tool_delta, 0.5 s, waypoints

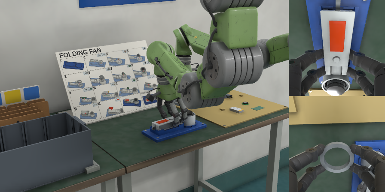R 130 479 1401, -6 100 -5, 55 -1 -84, 40, tips 21 -27 145, 18 29 146, -18 29 146, -18 -28 145. L 91 500 1264, 18 98 12, -55 0 84, 29, tips 18 22 146, 18 -23 145, -18 -25 146, -18 24 146. Base. Camera 1327, -1 31 95, 100 3 0

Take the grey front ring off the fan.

R513479553501500500485t498534484i503450472m502451473r502548474 L500500500500489500485t500465481i500548470m500550469r500451470 B500500500
